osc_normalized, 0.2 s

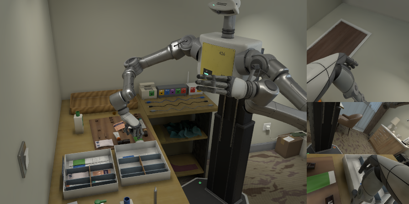R 520 -217 94, 3 -10 -99, -34 93 -10, 35, tips 14 16 125, 16 86 127, 7 47 80, -11 44 71. L 592 327 610, 54 -84 -2, -79 -50 -35, 104, tips 9 10 133, 25 -112 135, 7 -113 135, -11 -113 131. Base. Camera 1276 918 930, -57 -71 -41, -79 62 1

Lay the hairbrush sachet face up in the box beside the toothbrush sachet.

[-0.104, -0.091, -0.001, -0.002, 0.056, 0.314, 0.32, 0.000, 0.000, 0.000, 0.000, 0.000, 0.000, 0.000, 0.000, 0.000, 0.000, 0.000, 0.000, 0.000, 0.000, 0.000, 0.000, 0.000, 0.000, -1.00, 0.000, 0.000, 0.000, 0.000, 0.000, 0.000, 0.000, 0.000, 0.000, 0.000, 0.000, 0.000, 0.000, 0.000, 0.000]
